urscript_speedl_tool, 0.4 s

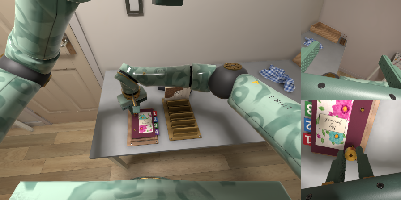R -73 487 293, 0 100 -2, -86 -2 -51, 20. L 117 19 225, 99 7 15, 17 -23 -96, 110. Base. Head 0 54. Camera 594, 0 81 59, 100 0 0

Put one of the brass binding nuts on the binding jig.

speedl(in_tool([-0.011, 0.014, 0.005, 0.00, 0.01, -0.03]), a=5) # right
rq_move(255) # right
speedl(in_tool([0.000, 0.000, 0.000, 0.00, 0.00, 0.00]), a=5) # left
rq_move(0) # left
set_base([0.000, 0.000, 0.000])
set_head([0.00, 0.00])
